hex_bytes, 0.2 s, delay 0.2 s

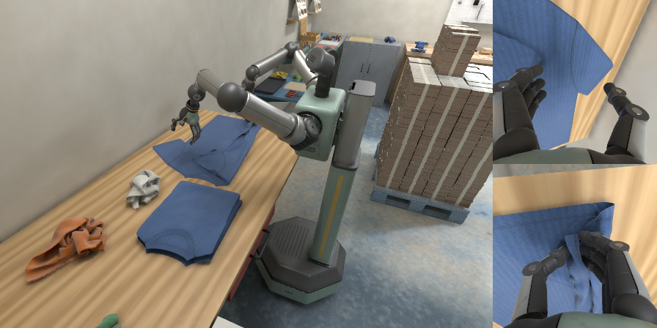R 58 749 1581, 13 99 -5, 91 -14 -40, 12, tips 0 -15 144, 23 14 147, 0 15 147, -23 13 147. L -277 641 1207, -34 93 14, -88 -37 29, 95, tips 0 57 145, 23 -56 146, 0 -56 146, -23 -56 147. Base. Camera 1635, 2 55 83, 100 -3 0

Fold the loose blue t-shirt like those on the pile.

800800800800800800FFF8007F280A800800800800800800800800800800800800800800800404800800800800800800800800800800800800800800800
